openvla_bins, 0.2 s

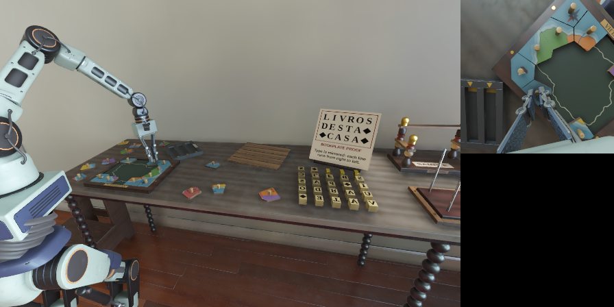R -384 18 1080, 13 92 36, -70 34 -63, 11. Base. Camera 488, -7 -91 -42

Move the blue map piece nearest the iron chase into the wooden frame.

128 128 128 128 128 128 55 128 128 128
